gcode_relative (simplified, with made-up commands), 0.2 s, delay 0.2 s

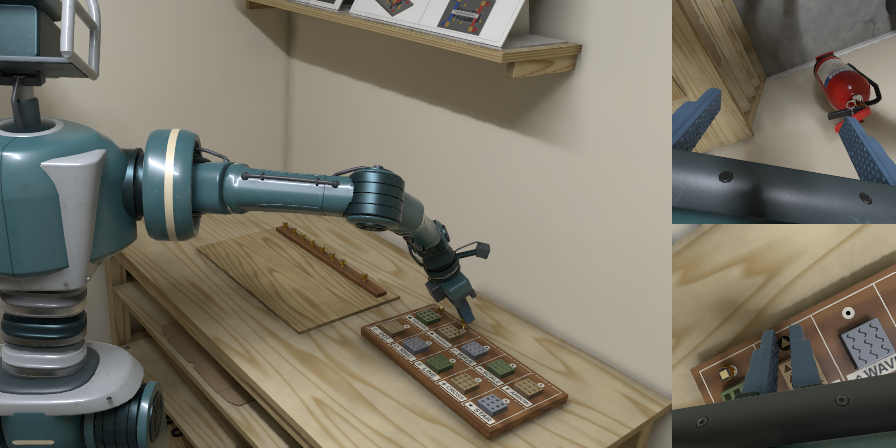R 192 -766 944, 13 -48 -87, -97 -26 0, 12. L 316 156 1373, 0 0 -100, 0 100 0, 110. Base. Camera -1032 -379 1688, 91 -8 -41, -7 -100 5

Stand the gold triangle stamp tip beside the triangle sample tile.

T1 G91 G1 X0.0 Y0.4 Z-2.2 A0.0 B0.0 C0.0 S7.3
